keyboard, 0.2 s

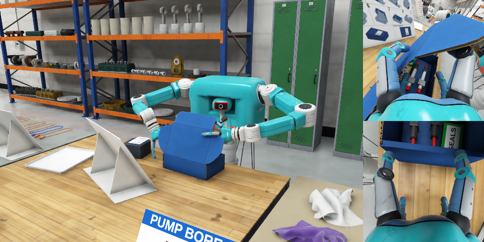R -91 600 1598, 46 83 -32, -88 37 -31, 126, tips 0 -72 123, 75 0 122, 0 72 123, -73 0 123. L 114 469 1438, -90 17 41, 2 -90 44, 95, tips 0 52 123, 43 0 123, 0 -57 122, -52 0 123. Base. Camera 1454, -1 26 96, 100 2 0

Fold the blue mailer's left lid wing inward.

R> index -1 0 0 L> a2 r2 s2 i7 l2 x4 index 4 0 -1
